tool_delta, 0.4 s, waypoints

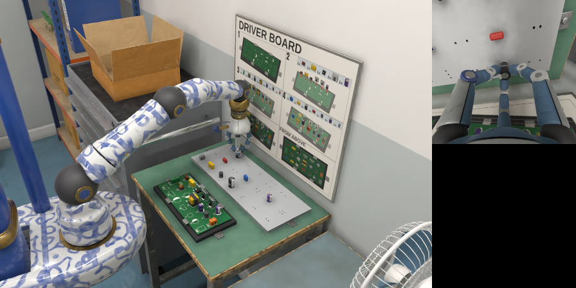R 81 844 1252, 1 100 1, 12 -1 99, 19, tips 0 -16 147, 16 10 147, -15 9 147. Base. Camera 879, 0 55 84, 100 1 0

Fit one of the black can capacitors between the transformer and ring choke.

R500500494500500500484t500504498i496497498m506496497 B500500500
